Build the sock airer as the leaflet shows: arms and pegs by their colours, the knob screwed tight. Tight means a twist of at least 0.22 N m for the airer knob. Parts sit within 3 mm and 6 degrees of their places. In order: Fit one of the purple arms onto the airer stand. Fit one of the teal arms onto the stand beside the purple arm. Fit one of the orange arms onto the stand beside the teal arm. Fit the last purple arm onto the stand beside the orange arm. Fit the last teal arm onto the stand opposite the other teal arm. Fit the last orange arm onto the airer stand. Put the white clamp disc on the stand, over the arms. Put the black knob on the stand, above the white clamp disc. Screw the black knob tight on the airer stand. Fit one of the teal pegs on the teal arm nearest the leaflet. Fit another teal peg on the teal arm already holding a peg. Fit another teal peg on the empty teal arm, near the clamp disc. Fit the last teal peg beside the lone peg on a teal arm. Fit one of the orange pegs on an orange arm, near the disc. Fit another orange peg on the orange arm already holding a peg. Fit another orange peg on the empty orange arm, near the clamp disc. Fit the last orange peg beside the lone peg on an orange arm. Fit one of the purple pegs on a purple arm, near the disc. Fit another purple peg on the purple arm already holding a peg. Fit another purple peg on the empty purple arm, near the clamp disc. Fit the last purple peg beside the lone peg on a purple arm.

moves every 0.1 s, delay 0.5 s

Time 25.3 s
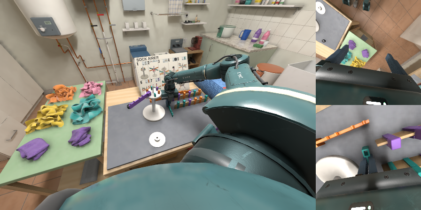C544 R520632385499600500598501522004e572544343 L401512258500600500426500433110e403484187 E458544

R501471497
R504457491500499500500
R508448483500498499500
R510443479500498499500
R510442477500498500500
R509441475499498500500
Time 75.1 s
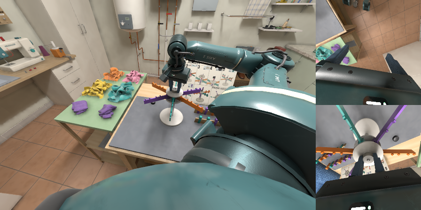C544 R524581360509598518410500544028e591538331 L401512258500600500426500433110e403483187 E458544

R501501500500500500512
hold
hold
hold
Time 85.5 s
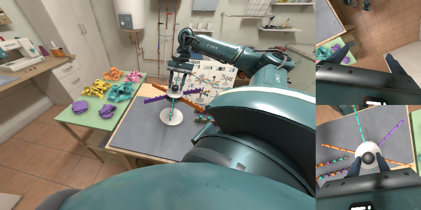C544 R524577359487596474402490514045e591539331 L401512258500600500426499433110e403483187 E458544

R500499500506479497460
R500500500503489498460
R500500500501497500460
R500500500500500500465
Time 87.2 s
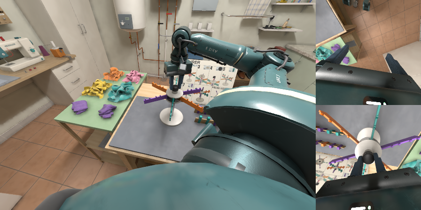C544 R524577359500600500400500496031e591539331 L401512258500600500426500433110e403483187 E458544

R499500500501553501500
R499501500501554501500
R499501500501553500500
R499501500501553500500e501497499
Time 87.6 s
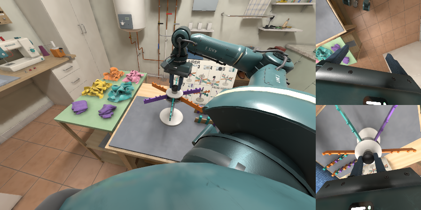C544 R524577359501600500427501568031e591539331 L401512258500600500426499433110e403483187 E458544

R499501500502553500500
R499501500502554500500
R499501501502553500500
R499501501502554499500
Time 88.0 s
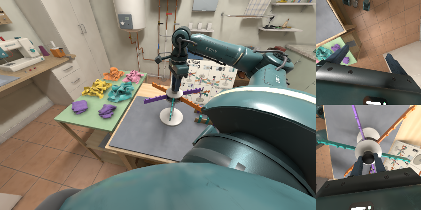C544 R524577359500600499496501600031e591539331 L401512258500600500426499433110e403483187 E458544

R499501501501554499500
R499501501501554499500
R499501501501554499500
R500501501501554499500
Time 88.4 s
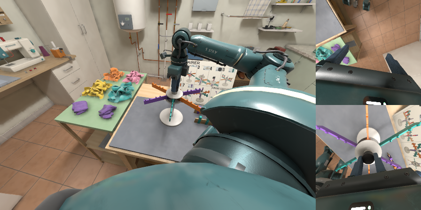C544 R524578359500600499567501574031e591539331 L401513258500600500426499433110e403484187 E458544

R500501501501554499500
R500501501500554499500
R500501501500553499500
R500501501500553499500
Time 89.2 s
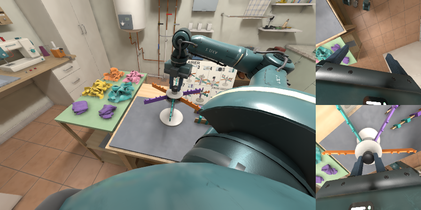C544 R524578359499600500574501433031e591540331 L401513258500600500426500433110e403484187 E458544

hold
R500501500500502500500
hold
hold
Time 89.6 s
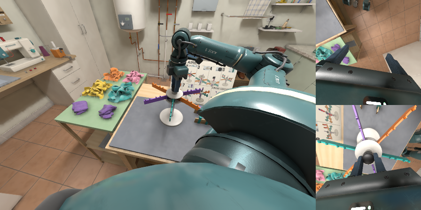C544 R524578359500600501508501400031e591540331 L401513258500600500426500433110e403484187 E458544

R500501500500500500511
hold
hold
hold
R500499500500496500500
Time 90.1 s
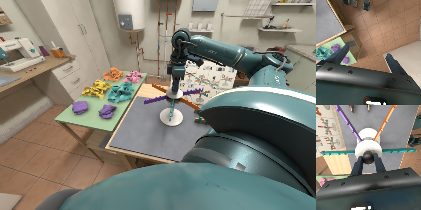C544 R524578359500600500497500400031e591540331 L401513258500600500426500433110e403484187 E458544

R500499500499477500500
R500500500499457500500
R500500500500447500500
R500500500500445500500
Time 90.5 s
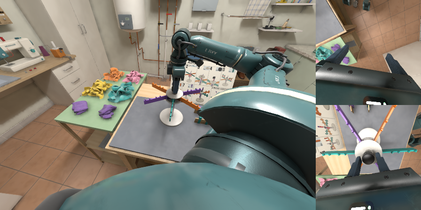C544 R524578359500600500497500400042e591540331 L401513258500600500426500433110e403484187 E458544

R500500500500445500500
R500500500500445500500
R500500500500445500500
R500500500500444500500
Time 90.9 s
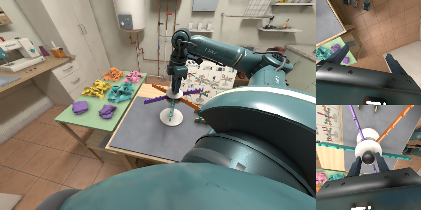C544 R524578359500600500538500408042e591540331 L401513258500600500426500433110e403484186 E458544

R500500500500444500500
R500500500500444500500
R500500500500444500500
R500500500500445500500
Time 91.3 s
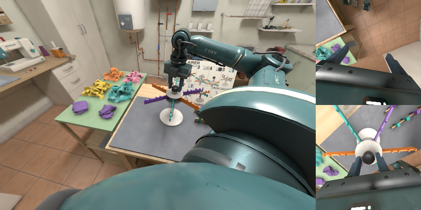C544 R524578359500600500596500473042e591540331 L401513258500600500426500433110e403484186 E458544

R500500500500446500500
R500500500500444500500
R500500500500445500500
R500500500500444500500
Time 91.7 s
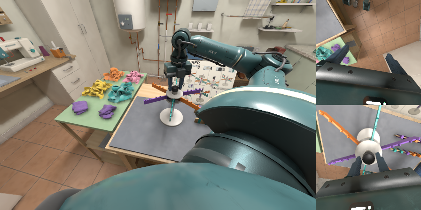C544 R524578359500600500585500552042e591540331 L401513258500600500426500433110e403484186 E458544

R500500500500445499500
R500500500500445499500
R500500500499444500500
R500500500499445500500
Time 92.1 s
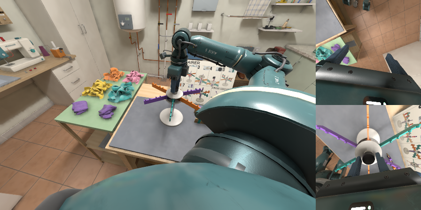C544 R524578359500600501531499595042e591540331 L401513258500600500426500433110e403484186 E458544

R500500500500445500500
R500500500500445500500e501498501
R500500500500445500500
R500500500500445500500
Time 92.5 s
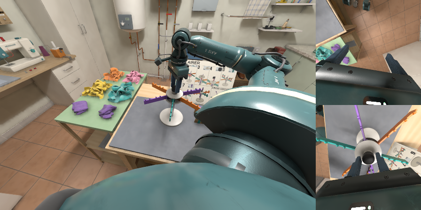C544 R524578359500600501452499588042e591541331 L401513258500600500426500433110e403484186 E458544

R500501500500445500500
R500500500500445499500
R500500500500445499500
R500500500499448500500
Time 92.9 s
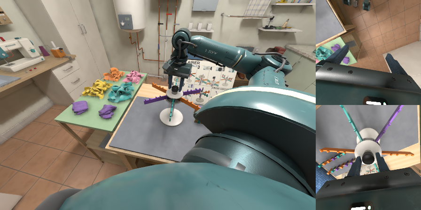C544 R524578359500600500401500516042e591541331 L401513258500600500426500433110e403484186 E458544

R500500500499466500500
hold
hold
R500500500500500500460
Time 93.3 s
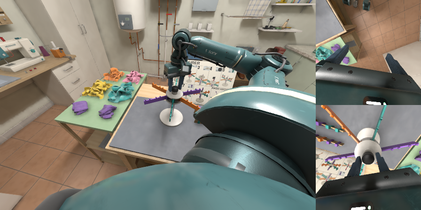C544 R524578359500600501415500448042e591541331 L401513258500600500426499433110e403484186 E458544

R500500500500500500460
R500500500500500500463
hold
hold
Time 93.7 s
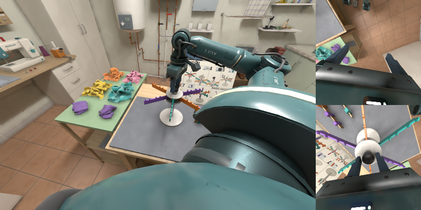C544 R524578359500600500442500419042e591541331 L401513258500600500426500433110e403484186 E458544

hold
R500500500500523500500
R500500500501545500500
R500500500501554500500
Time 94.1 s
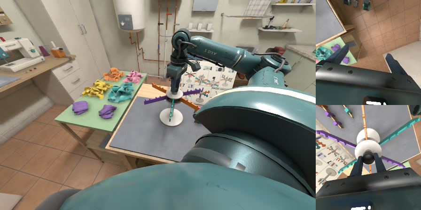C544 R524578359500600500442500419032e591541331 L401513258500600500426499433110e403484186 E458544

R500500500500555500500
R500500500501556500500
R500500500501555500500
R499500500500555500500
R499500500500556500500
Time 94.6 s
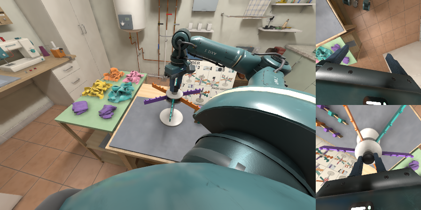C544 R524578359500600500409500458032e591541331 L401513258500600500426499433110e403484186 E458544

R499500500500555500500
R499500500500555500500
R499500500501556500500
R499500500501556500500
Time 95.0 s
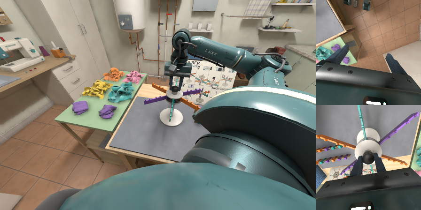C544 R524578359500600500412500547032e591541331 L401513258500600500426499433110e403484186 E458544

R499500500500555500500
R499500500501555500500
R499500500501555500500
R499500500501556500500
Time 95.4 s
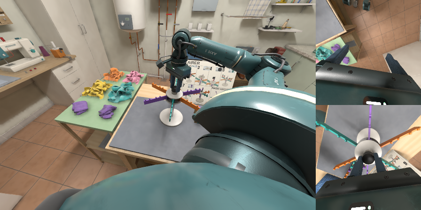C544 R524578359500600500464500593032e591541331 L401513258500600500426499433110e403484186 E458544

R499500500501556500500
R499500501501555500500
R499500501501555500500
R499500501501556500500
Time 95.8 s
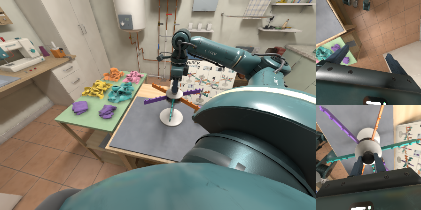C544 R524578359500600500543500590032e591542331 L401513258500600500426499433110e403484186 E458544

R499500501501556500500
R500500501501555499500
R500500501501555499500e500498501
R500500501501555499500
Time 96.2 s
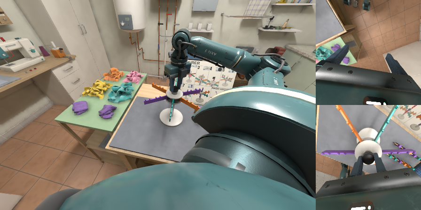C544 R524578359500600500595500531032e591542331 L401513258500600500426499433110e403484186 E458544

R500500500500556499500
R500500500500556500500
R500500500500555500500
R500500500500552500500
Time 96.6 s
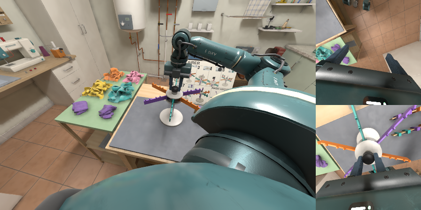C544 R524579359500600500588500453032e591542331 L401514258500600500426500433110e403484186 E458544

R500500500500533500500
R500500500500512500500
hold
hold
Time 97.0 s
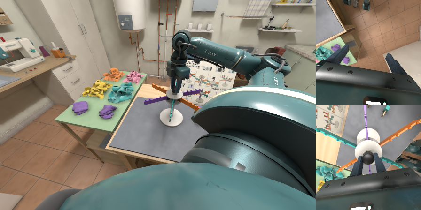C544 R524579359500600500526500403032e591542331 L401514258500600500426500433110e403484186 E458544

R500500500500500500510
hold
hold
hold
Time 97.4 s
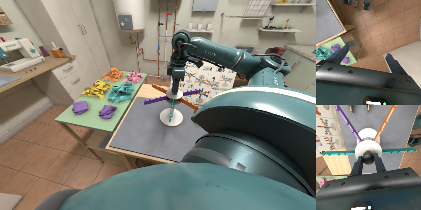C544 R524579359500600500497500400032e591542331 L401514258500600500426500433110e403484186 E458544

R500500500500497500500
R500500500500478500500
R500500500500457500500
R500500500500446500500
R500500500500445500500
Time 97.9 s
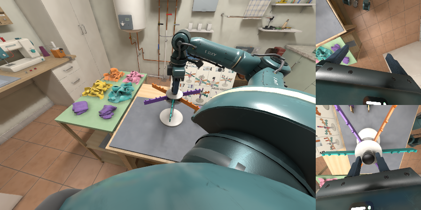C544 R524579359500600500497500400042e591542331 L401514258500600500426500433110e403484186 E458544

R500500500500444500500
R500500500500445500500
R500500500500445500500
R500500500500445500500
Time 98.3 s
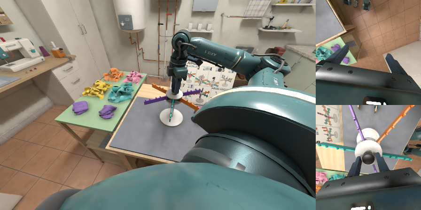C544 R524579359500600500537500407042e591542331 L401514258500600500426500433110e403484186 E458544

R500500500500444500500
R500500500500445500500
R500500500500445500500
R500500500500446500500
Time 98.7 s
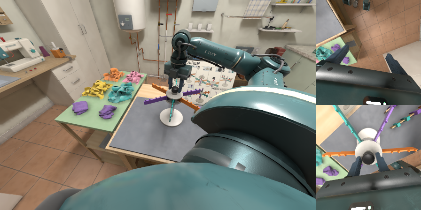C544 R524579359500600500593500463042e591542331 L401514258500600500426500433110e403484186 E458544

R500500500500445500500
R500500500500444500500
R500500500500444500500
R500500500500444500500
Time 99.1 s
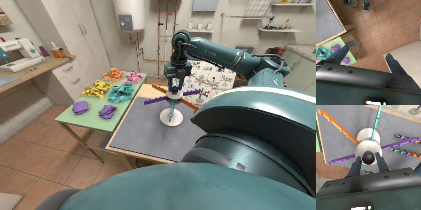C544 R524579359500600500590500543042e591542331 L401514258500600500426500433110e403484186 E458544

R500500500500444500500
R500500500500445500500
R500500500500445500500
R500500500500445500500
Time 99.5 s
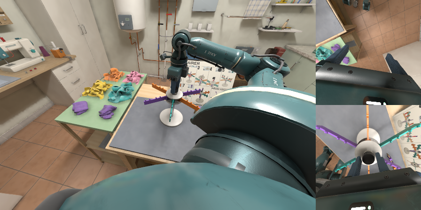C544 R524579359500600500531500595042e591542331 L401514258500600500426500433110e403484186 E458544

R500500500500445500500
R500500500500444500500
R500500500500445499500
R500500500500444499500e499499502
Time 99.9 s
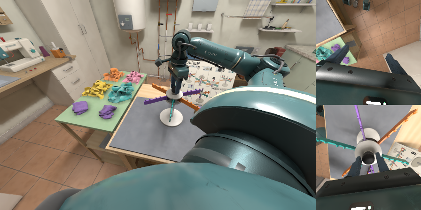C544 R524579359500600500452500588042e591542331 L401514258500600500426500433110e403484186 E458544

R500500500499444500500
R500500501499445500500
R500501500500445500500
R500500500500448500500
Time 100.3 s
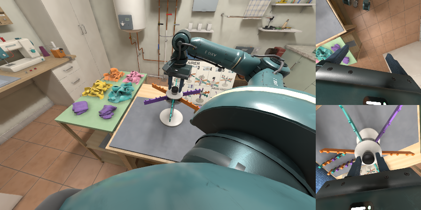C544 R524579359500600500401500516042e591543331 L401514258500600500426500433110e403484186 E458544

R500500500500468500500
R500500500500487500500
hold
R500500500500501500460
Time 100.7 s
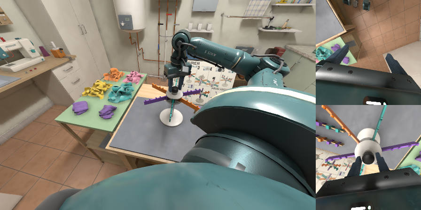C544 R524579359500600500415500447042e591543331 L401514258500600500426499433110e403484186 E458544

R500500500500501500460
R500500500500500500461
hold
hold
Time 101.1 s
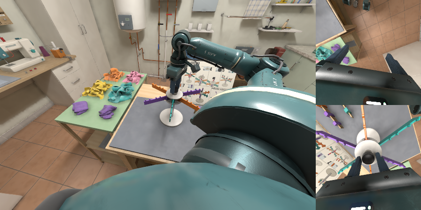C544 R524579359500600500442500419042e591543331 L401514258500600500426500433110e403484186 E458544

hold
R500500500500523500500
R500500500500545500500
R500500500500555500500
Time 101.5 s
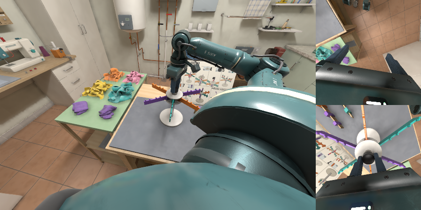C544 R524579359500600500441500419033e591543331 L401514258500600500426500433110e403484186 E458544

R500500500500555500500
R500500500500555500500
R500500500500555500500
R499500500501555500500
R499500500501555500500
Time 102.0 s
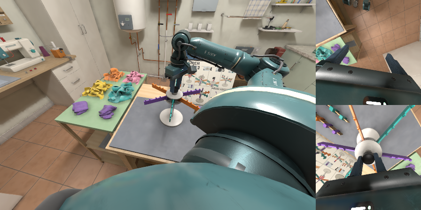C544 R524579359500600500413500450033e591543331 L401514258500600500426500433110e403484186 E458544

R499500500500555500500
R499500500500555500500
R499500500501555500500
R499500500501556500500
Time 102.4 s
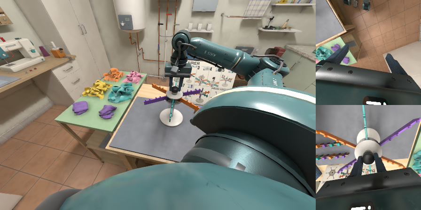C544 R524579359500600500404500528033e591543331 L401514258500600500426499433110e403484186 E458544

R499500500501555500500e501497501
R499500500501555500500
R499500500501556500500
R499500500501555500500
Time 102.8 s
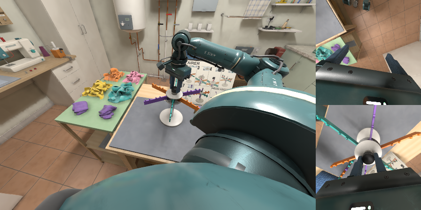C544 R524579359500600500464500593033e591543331 L401514258500600500426499433110e403484186 E458544

R499500500501556500500
R499500500501556500500
R499500501501555500500
R499500501501555500500
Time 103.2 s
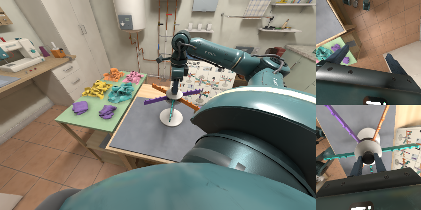C544 R524579359500600500533500594033e591542331 L401514258500600500426499433110e403484186 E458544

R499500501501556499500
R500500501501555499500
R500500500501555499500
R500500500500556499500
